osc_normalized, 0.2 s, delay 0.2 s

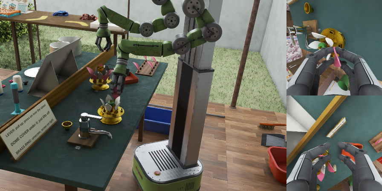R 399 -377 210, -1 0 -100, -98 -19 1, 16, tips 18 -16 146, 18 16 146, -18 17 147, -18 -16 146. L 466 160 134, 31 43 -85, -50 -68 -53, 0, tips 19 7 145, 18 -7 146, -18 -6 146, -18 7 146. Base. Camera 881 1496 796, -36 -83 -43, -93 37 6

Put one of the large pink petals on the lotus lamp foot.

[0.000, 0.000, 0.000, 0.000, 0.000, 0.000, 0.74, 0.000, 0.000, 0.000, 0.000, 0.000, 0.000, 0.000, 0.000, 0.000, 0.000, 0.000, 0.000, 0.000, 0.001, -0.003, 0.000, 0.000, 0.000, 1.00, 0.000, 0.000, 0.000, 0.000, 0.000, 0.000, 0.000, 0.000, 0.000, 0.000, 0.000, 0.000, 0.000, 0.000, 0.000]
